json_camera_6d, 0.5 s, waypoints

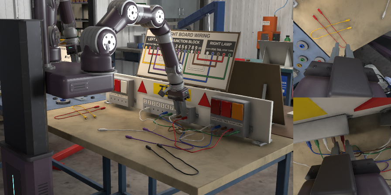R 162 70 1787, 18 91 38, 69 16 -71, 21. L -362 -154 1968, 14 97 20, -3 20 -98, 21. Base. Camera 530, 0 -98 -21
{"right": {"position": [0.162, 0.070, 1.787], "rotation": [0.702, -0.389, 0.596, 0.688, 0.156, -0.708], "gripper": 0.021}, "left": {"position": [-0.362, -0.154, 1.968], "rotation": [0.990, -0.127, -0.058, -0.031, 0.204, -0.979], "gripper": 0.021}, "base": [0.000, 0.000, 0.000]}

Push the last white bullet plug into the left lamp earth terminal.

{"right": {"position": [0.078, 0.015, 1.756], "rotation": [0.376, -0.451, 0.809, 0.921, 0.084, -0.380], "gripper": 0.021}, "left": {"position": [-0.363, -0.154, 1.968], "rotation": [0.991, -0.126, -0.050, -0.024, 0.202, -0.979], "gripper": 0.021}, "base": [0.000, 0.000, 0.001]}
